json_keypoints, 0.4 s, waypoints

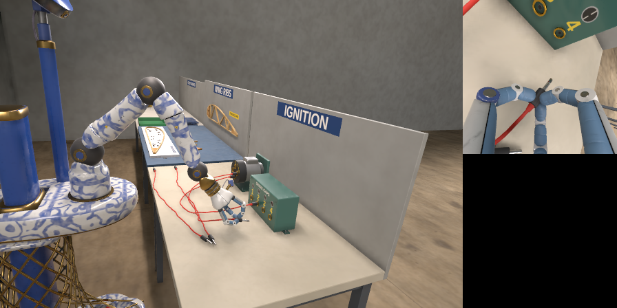R 590 -236 64, 61 -26 -74, 0 -94 33, 11, tips 0 -16 133, 8 4 129, -13 9 133. Base. Camera 198 -1091 625, 35 89 -30, 93 -35 7
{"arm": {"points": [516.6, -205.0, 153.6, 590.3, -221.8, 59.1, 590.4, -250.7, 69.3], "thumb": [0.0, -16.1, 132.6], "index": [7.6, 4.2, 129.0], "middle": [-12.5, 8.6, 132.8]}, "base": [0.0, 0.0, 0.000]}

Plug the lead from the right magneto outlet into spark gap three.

{"arm": {"points": [539.1, -180.1, 149.7, 616.8, -178.4, 57.7, 622.3, -196.5, 64.2], "thumb": [0.0, -7.7, 126.5], "index": [7.5, 5.1, 130.6], "middle": [-4.4, -4.3, 123.7]}, "base": [0.2, 0.0, 0.000]}
